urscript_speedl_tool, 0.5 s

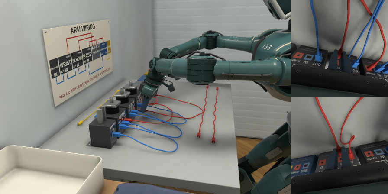R 30 430 1250, -32 94 9, -27 0 -96, 11. L -24 432 1055, -33 94 9, -27 -1 -96, 11. Base. Camera 483, -1 34 94, 100 3 0

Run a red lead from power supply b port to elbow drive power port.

speedl(in_tool([-0.029, -0.007, 0.012, 0.00, -0.02, 0.00]), a=5) # right
rq_move(255) # right
speedl(in_tool([-0.031, -0.005, 0.008, 0.02, -0.02, 0.01]), a=5) # left
rq_move(255) # left
set_base([0.000, 0.000, 0.000])
